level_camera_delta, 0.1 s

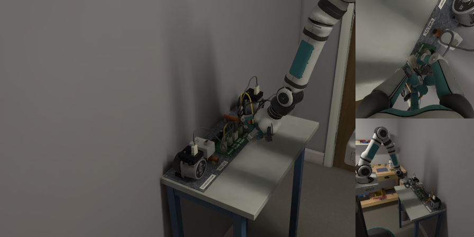R 215 887 1280, -42 85 32, -35 -48 81, 39, tips 0 28 99, 17 -3 144, 16 22 108, -16 22 108, -17 -5 144. Base. Camera 1010, -5 52 85, 100 9 0

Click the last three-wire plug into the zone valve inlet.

R479487505514488503501t500500500i487500493m500500501r500501501l514502492 B500500500
